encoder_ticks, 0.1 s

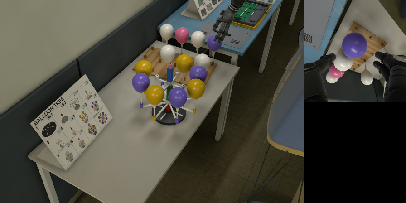R joints 91 97 -106 99 -52 7 -21, 589 -774 997, 39 17 -90, -40 91 0, 112, tips 0 -68 176, 15 67 178, -15 66 178. Torso joints 842. Base. Camera 217 1142 2138, 29 -69 -67, -92 -39 -1
3081,3154,847,3176,1456,2125,1805,112,0,-68,176,15,67,178,-15,66,178,842,0,0,2048

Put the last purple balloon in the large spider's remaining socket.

3073,3150,841,3170,1470,2126,1803,100,0,-62,176,15,61,178,-15,60,178,842,0,0,2048
